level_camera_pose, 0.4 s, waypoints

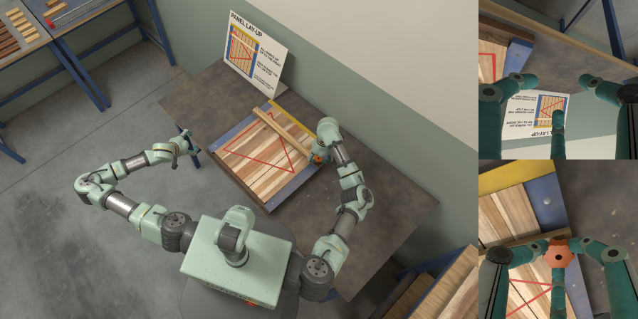R 262 1226 648, 0 100 0, -9 0 -100, 27, tips 0 -22 146, 20 10 146, -18 10 145. L -325 1175 730, 22 73 64, -94 34 -7, 58, tips 0 37 146, 32 -18 146, -31 -18 146. Base. Camera 2163, -7 88 47, 100 8 0
R565807412500600500491500400027t500500500i500500500m500500500 L419794433522573564406534493058t500500500i500500500m500500500 B500500500

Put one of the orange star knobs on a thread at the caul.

R565807412500600500410500456013t501516493i484490492m513488492 Li500500501
